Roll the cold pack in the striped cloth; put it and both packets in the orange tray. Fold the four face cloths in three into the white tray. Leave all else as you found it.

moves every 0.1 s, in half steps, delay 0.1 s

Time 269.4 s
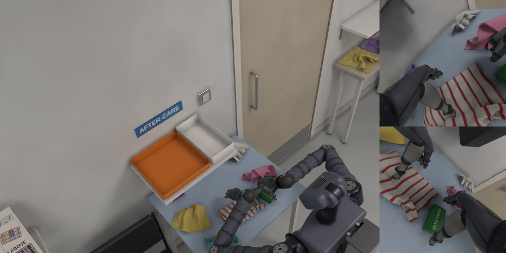C545 R556928524499600501431499573096t515489623i521604625m504606625r488606622l473602603e640886552 L515928514499600501556501417096t515509624i521397625m504397626r487396622l472398603e485901428

R500502500
hold
hold
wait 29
R502504500500498500500 L500506500t500499500i500501500m500501499r500501500l500501501
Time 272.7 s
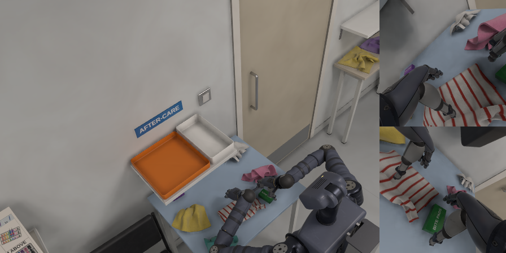C545 R556929524499600501431499573096t515488623i521606624m504606625r487607622l473602604e641887552 L515929514499600501556501417096t515510624i521397625m504397626r487396622l472398603e485901428

R502512500500496500500 L502512500t500497501i500503500m500503500r500503500l500502501
R502518498500494500500 L504518498500502500500t500494502i500503501m500501500e498502494
R502524498 L504522498t500498500i500501500m500501500
R502524500500498500500 L502524498
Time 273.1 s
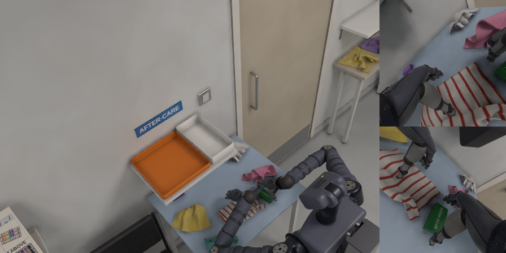C545 R556932524499600501429499570096t515488623i521606624m504606625r487607622l473602604e642887552 L515932514499600501555502417091t515505625i521400626m504399625r487399622l472400604e485902427

R500522500 L500524498
R500518500 L500516498
R500512500 L500510500
L500506500
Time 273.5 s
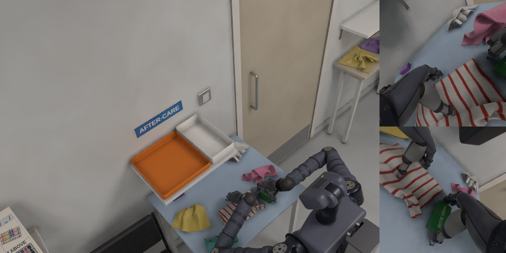C545 R556936524499600501429499570096t515488623i521606624m504606625r487607622l473602604e643890551 L516936514499600501555502417091t515506624i521400625m504400625r487399622l472400604e486904426

hold
hold
hold
Rt500511502i500488502m500493500r500493500l500494503 Lt500492500i500507500m500507500r500507500l500502501
Rt500516502i500483502m500488500r500488500l500489505 Lt500487500i500512500m500512500r500512500l500506503
